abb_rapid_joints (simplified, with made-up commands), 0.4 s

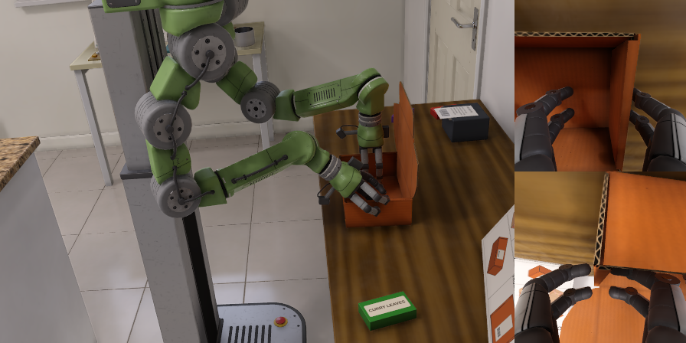R joints -25 -38 25 113 138 65 96, 452 -116 66, 76 -1 -65, -7 99 -10, 22, tips 18 -19 131, 18 19 131, -18 19 130, -18 -19 130. L joints -16 -15 48 74 127 137 52, 447 97 37, 0 2 -100, 4 100 2, 79, tips 19 48 147, 18 -47 147, -18 -48 147, -18 48 146. Torso joints 731. Base. Camera 295 -1319 849, -10 87 -49, 99 6 -11
T_ROB_R: MoveAbsJ [-25.3,-38.2,24.8,113.2,138.0,65.4,96.3], v10, fine, tool0;
T_ROB_R: g_MoveTo 22.0;
T_ROB_R: Set_thumb [18.1,-19.0,130.7];
T_ROB_R: Set_index [18.4,19.0,130.7];
T_ROB_R: Set_middle [-18.4,19.3,130.4];
T_ROB_R: Set_ring [-18.4,-19.4,130.4];
T_ROB_L: MoveAbsJ [-16.3,-15.2,48.5,73.8,127.0,136.8,52.2], v10, fine, tool0;
T_ROB_L: g_MoveTo 79.1;
T_ROB_L: Set_thumb [18.7,47.7,146.7];
T_ROB_L: Set_index [18.4,-47.4,146.7];
T_ROB_L: Set_middle [-18.4,-48.4,146.7];
T_ROB_L: Set_ring [-18.4,47.9,146.4];
Set_torso [730.7];
Set_base [0.0,0.0,0.0];

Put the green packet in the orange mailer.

T_ROB_R: MoveAbsJ [-25.7,-38.4,24.7,113.3,137.6,65.4,96.9], v10, fine, tool0;
T_ROB_R: g_MoveTo 21.9;
T_ROB_R: Set_thumb [18.1,-18.9,130.8];
T_ROB_R: Set_index [18.4,19.6,130.5];
T_ROB_R: Set_middle [-18.4,19.4,130.3];
T_ROB_R: Set_ring [-18.4,-19.2,130.5];
T_ROB_L: MoveAbsJ [-16.2,-15.6,48.6,74.0,126.9,136.9,52.0], v10, fine, tool0;
T_ROB_L: g_MoveTo 79.0;
T_ROB_L: Set_thumb [18.7,47.1,146.2];
T_ROB_L: Set_index [18.4,-47.7,146.7];
T_ROB_L: Set_middle [-18.4,-48.3,146.8];
T_ROB_L: Set_ring [-18.4,48.1,146.4];
